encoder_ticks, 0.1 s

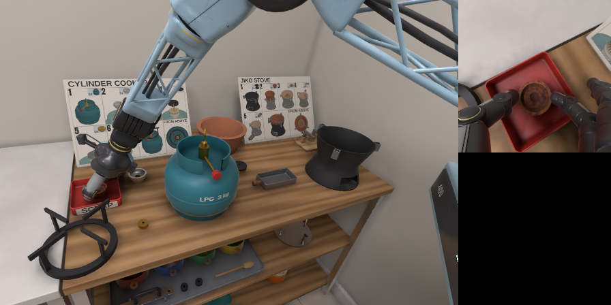R joints -18 64 -14 80 68 20 17, 950 179 37, 44 21 -87, 42 -91 -1, 50, tips 0 -38 175, 30 95 176, 0 36 178, -30 95 176. Torso joints 568. Camera 363 493 552, 39 -76 -52, -85 -52 11
1846,2773,1886,2956,2827,2273,2245,50,0,-38,175,30,95,176,0,36,178,-30,95,176,568

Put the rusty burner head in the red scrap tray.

1848,2772,1888,2957,2827,2273,2241,36,0,-21,171,30,95,176,0,8,170,-30,94,176,568
